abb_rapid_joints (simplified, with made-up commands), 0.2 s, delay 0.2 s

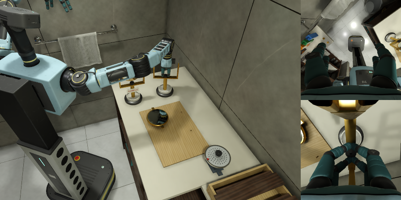R joints 109 59 -122 58 -73 82 161, 530 -509 149, 0 1 -100, 97 25 0, 0, tips 20 -4 130, 19 5 131, -19 5 130, -19 -1 129. L joints 145 7 -131 40 -33 115 -65, 492 147 514, 0 0 -100, 0 -100 0, 112, tips 19 66 131, 19 -66 131, -19 -66 131, -19 66 131. Torso joints 731. Base. Camera -524 -781 986, 67 24 -70, 33 -94 -1
T_ROB_R: MoveAbsJ [108.9,58.9,-122.4,58.4,-73.0,81.7,160.8], v10, fine, tool0;
T_ROB_R: g_MoveTo 0.0;
T_ROB_R: Set_thumb [19.8,-4.2,130.1];
T_ROB_R: Set_index [18.6,5.3,130.9];
T_ROB_R: Set_middle [-18.6,5.2,129.8];
T_ROB_R: Set_ring [-18.6,-1.3,128.8];
T_ROB_L: MoveAbsJ [145.1,7.1,-131.0,40.1,-33.5,115.3,-64.5], v10, fine, tool0;
T_ROB_L: g_MoveTo 111.7;
T_ROB_L: Set_thumb [18.6,66.1,131.1];
T_ROB_L: Set_index [18.6,-66.1,131.0];
T_ROB_L: Set_middle [-18.6,-66.1,131.0];
T_ROB_L: Set_ring [-18.6,66.1,131.0];
Set_torso [731.2];
Set_base [0.0,0.0,0.0];

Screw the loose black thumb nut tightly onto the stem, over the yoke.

T_ROB_R: MoveAbsJ [108.5,59.1,-121.5,58.6,-73.7,82.0,147.6], v20, fine, tool0;
T_ROB_R: g_MoveTo 13.9;
T_ROB_R: Set_thumb [18.8,-16.8,131.2];
T_ROB_R: Set_index [18.6,16.1,130.8];
T_ROB_R: Set_middle [-18.6,16.6,130.6];
T_ROB_R: Set_ring [-18.6,-16.6,130.9];
T_ROB_L: MoveAbsJ [145.2,7.3,-131.0,40.4,-33.5,115.3,-64.5], v10, fine, tool0;
Set_base [0.1,-0.1,0.0];
